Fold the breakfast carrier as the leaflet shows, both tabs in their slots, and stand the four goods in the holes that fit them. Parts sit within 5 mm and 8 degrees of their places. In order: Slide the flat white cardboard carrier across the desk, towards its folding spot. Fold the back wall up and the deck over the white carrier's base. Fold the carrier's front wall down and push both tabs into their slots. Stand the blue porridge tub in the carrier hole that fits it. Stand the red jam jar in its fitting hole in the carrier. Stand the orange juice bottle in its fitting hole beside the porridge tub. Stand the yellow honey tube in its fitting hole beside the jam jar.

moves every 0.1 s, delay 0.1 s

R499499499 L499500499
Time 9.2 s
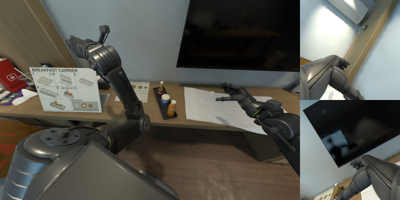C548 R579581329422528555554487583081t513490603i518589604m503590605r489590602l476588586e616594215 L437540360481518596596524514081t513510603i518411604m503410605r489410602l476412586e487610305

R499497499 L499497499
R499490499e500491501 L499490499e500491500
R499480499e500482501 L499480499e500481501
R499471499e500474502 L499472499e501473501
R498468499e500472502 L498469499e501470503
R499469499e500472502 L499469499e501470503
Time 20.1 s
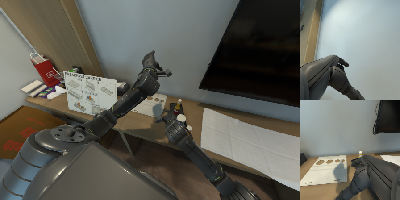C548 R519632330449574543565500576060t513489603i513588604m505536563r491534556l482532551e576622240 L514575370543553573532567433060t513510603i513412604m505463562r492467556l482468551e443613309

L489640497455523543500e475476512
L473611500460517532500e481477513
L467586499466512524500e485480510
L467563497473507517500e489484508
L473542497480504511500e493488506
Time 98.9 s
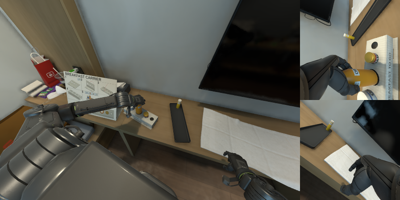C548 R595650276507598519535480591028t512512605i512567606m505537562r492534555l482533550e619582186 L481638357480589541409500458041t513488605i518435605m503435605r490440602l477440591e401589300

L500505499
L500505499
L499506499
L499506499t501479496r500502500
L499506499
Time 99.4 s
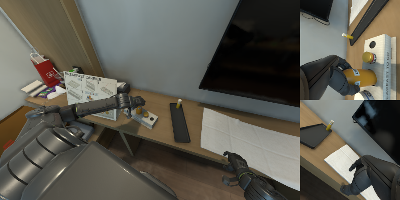C548 R595650276507598519535480591028t512512605i512567606m505537562r492534555l482533550e619582186 L481641357480589541409499458041t513488605i518435605m503435605r490440602l477440591e401590300

L500506499
L500505499
L500505499
L500505499
L500506498
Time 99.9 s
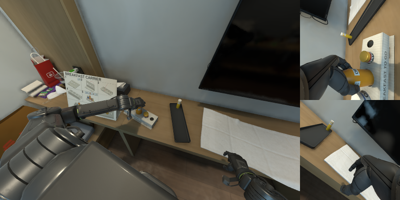C548 R595650276507598519535480591028t512512605i512567606m505537562r492534555l482533550e619582186 L481644357480589541409499458041t513488605i518435605m503435605r490440603l477440591e402592299

L500506498
L500506499
L499506499
L499506499
L500505499
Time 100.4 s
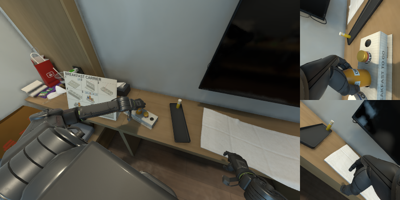C548 R595650276507598519535480591028t512512605i512567606m505537562r492534555l482533550e619582186 L481647357480589541409499458041t513488605i518435605m503435605r490440603l477440591e402594298

L500503499
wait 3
Lt501489499i500506499m500504499r500501500
Lt501500500i500500501m500501500r500501500
Lt500501500i500499500m500499500r500499500l500499500
Lt500501500i500498500m500498500r500498500l500498500
Lt500501500i500498500m500497500r500497500l500497500
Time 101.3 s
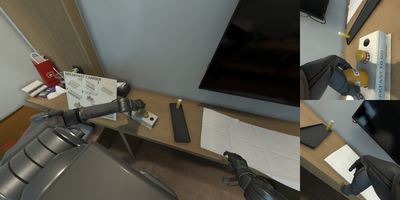C548 R595650276507598519535480591028t512512605i512567606m505537562r492534555l482533550e619582186 L481648357480589541409499458045t513491605i518434606m503434605r490440603l477439591e402594298

Lt500502500i500497500m500497500r500496500l500496500
Lt500507500i500492500m500492500r500488500l500488500
Lt500507500i500492500m500492500r500487500l500487500
Lr500489499
Lt500502500
L500496498l500498499
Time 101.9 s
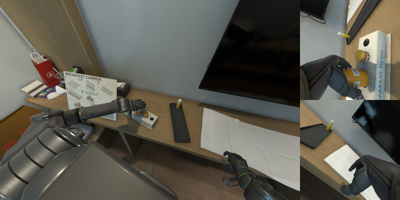C548 R595650276507598519535480591028t512512605i512567606m505537562r492534555l482533550e619582186 L481648357480589541409499458060t513497605i518425606m503425605r490426603l477424591e403594298

L501489497
L502482495
L502477494
L502472493
L503465492
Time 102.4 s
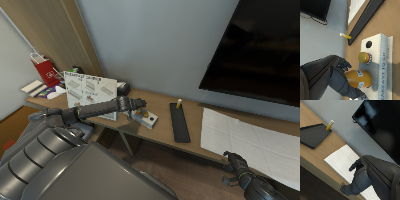C548 R595650276507598519535480591028t512512605i512567606m505537562r492534555l482533550e619582186 L482644356480589541409499458061t513498605i518424606m503424605r490424602l477425592e402592299

L504463492
L503465492
L502474494
L501483496
L501492498
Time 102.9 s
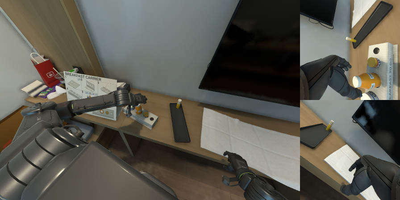C548 R595650276507598519535480591028t512512605i512567606m505537562r492534555l482533550e619582186 L483630353480589541409499458061t513498605i518424606m503424605r490424602l477425592e400586301

hold
hold
L499499499
hold
hold
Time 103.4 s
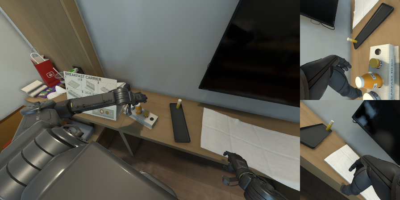C548 R595650276507598519535480591028t512512605i512567606m505537562r492534555l482533550e619582186 L483628353480589541409499458061t513498605i518424606m503424605r490424602l477425592e400586302

L512497504500505500500t500495500i500503500m500505500r500505500l500504500
L525494510500510500500t500491500i500509500l500504500
L540491516500515500500t500496500m500505500r500505500l500503500
L549490519501517500500t500497500i500503500m500505500r500505500l499499499
L556492520501517499500t500501500m500501500l499498498
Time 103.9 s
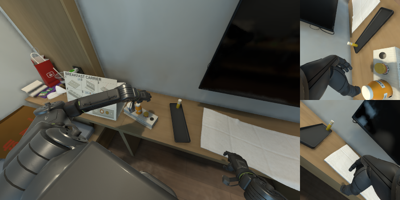C548 R595650276507598519535480591028t512512605i512567606m505537562r492534555l482533550e619582186 L492626357485589543405499468049t513492605i518432606m503429605r490429602l478432593e405590305

L559495519501515499500t500495500i499503500m500501500l499499498
L561500517501512499500t500499500i500502500m500502500l499495498
L561504515501509499500t500498500m500502500l499499499
L561508512t500490499i500505499m500505500
L561511511t500499500i500499500m500501500l500502500
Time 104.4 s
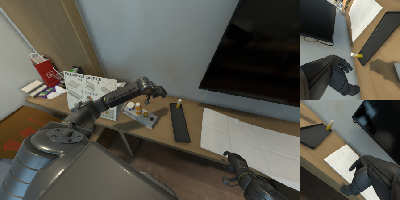C548 R595650276507598519535480591028t512512605i512567606m505537562r492534555l482533550e619582186 L518626365493589545401499487044t513490605i518434606m503432605r490432602l477429592e428600315

L561514509501499499500
L561516508501497499500i500497500
L560517507502495499500
L559517507502494500500
L552515506502493500500
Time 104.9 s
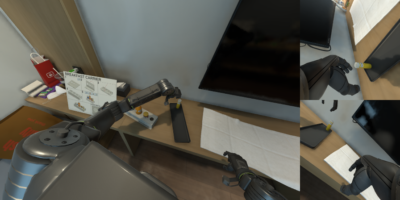C548 R595650276507598519535480591028t512512605i512567606m505537562r492534555l482533550e619582186 L544632369492589546401500484043t513488605i518433605m503433605r490432602l477430592e454605319

L543512505501494499500
L527508502501495499500
L514504501
hold
hold
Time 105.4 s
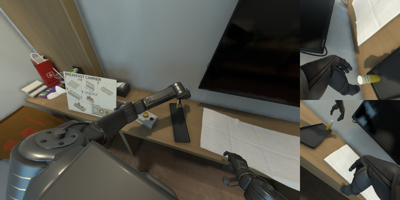C548 R595650276507598519535480591028t512512605i512567606m505537562r492534555l482533550e618582186 L558636371489588546403500477043t513489605i518433605m503433605r490432602l477430592e472605317

L499500500
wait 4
L498499500
L497499500
hold
hold
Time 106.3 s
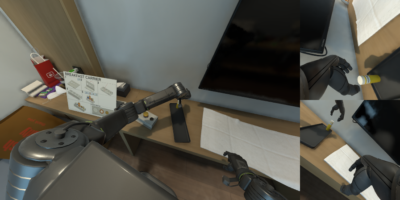C548 R595650276507598519535480591028t512512605i512567606m505537562r492534555l482533550e619582186 L558636371489588546403500477043t513489605i518433605m503433605r490432602l477430592e472605317

hold
L498511503
L497523505
L497532507
L497533507t500497500i500503500m500503500r500503500l500503500
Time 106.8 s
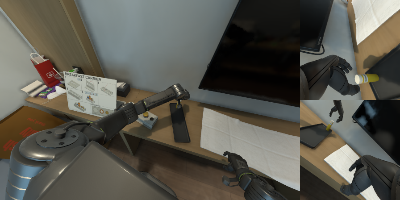C548 R595650276507598519535480591028t512512605i512567606m505537562r492534555l482533550e619582186 L558641372489588546403500477043t513489605i518433605m503433605r490432602l477430592e472605316

L497529506500500500500t500491500i500509500m500509500r500508500l500509500
L497522505t500488500i500512500m500512500r500512500l500513500
L498513503t500488500i500512500m500512500r500512500l500512500
Lt500496499i500503499m500502499l500506500
Lt501490497i500505498m500502499r500506500l501505500
